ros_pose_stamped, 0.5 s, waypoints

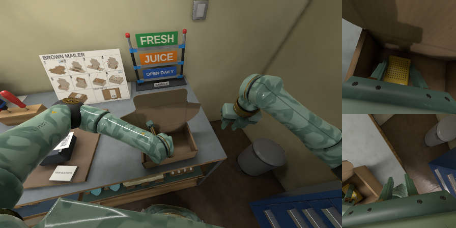R 457 -184 932, 13 0 -99, 0 -100 0, 30. L 410 109 805, 49 19 -85, 35 -94 -1, 57. Base. Head 8 50. Camera 156 11 1335, 64 9 -77, 14 -99 0
right_pose: {position: {x: 0.4572, y: -0.1839, z: 0.9317}, orientation: {x: 0.998, y: 0.000, z: 0.066, w: 0.002}}
right_gripper: {position: 0.0304}
left_pose: {position: {x: 0.4096, y: 0.1091, z: 0.8051}, orientation: {x: -0.946, y: -0.172, z: -0.270, w: 0.053}}
left_gripper: {position: 0.0573}
base: {forward: 0.0000, left: 0.0000, turn_left: 0.000}
head: {pan: 0.140, tilt: 0.874}

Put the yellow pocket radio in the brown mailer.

right_pose: {position: {x: 0.4572, y: -0.1837, z: 0.9315}, orientation: {x: 0.998, y: 0.000, z: 0.066, w: 0.002}}
left_pose: {position: {x: 0.4092, y: 0.1089, z: 0.8037}, orientation: {x: -0.948, y: -0.170, z: -0.264, w: 0.057}}
left_gripper: {position: 0.0773}
